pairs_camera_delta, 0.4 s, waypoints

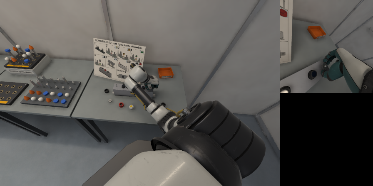R 74 -40 813, 0 60 80, 87 -39 29, 28, tips 15 25 124, 24 68 125, 6 68 126, -10 40 66, -21 39 60. Base. Head -41 53. Camera 1539, 0 -60 -80

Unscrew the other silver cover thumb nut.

position x=+0 y=+0 z=+0 rotation rx=-0.1 ry=-0.1 rz=-0.1 grip=-23 thumb thumb_x=+0 thumb_y=+5 thumb_z=-1 index index_x=+0 index_y=-7 index_z=+0 middle middle_x=+1 middle_y=-6 middle_z=-1 ring ring_x=+0 ring_y=+0 ring_z=+0 little little_x=+0 little_y=+0 little_z=+0 | base forward=+0 left=+0 turn_left=+0.0
